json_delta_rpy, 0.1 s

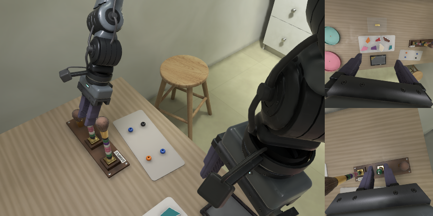R 368 -450 127, 41 -15 -90, -35 -94 0, 30. L 536 14 375, 4 -17 -98, -53 -84 12, 94. Base. Camera 753 34 759, -60 -36 -71, -52 86 0

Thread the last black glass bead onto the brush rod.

{"right": {"position": {"x": -12.0, "y": 4.4, "z": 0.0}}}
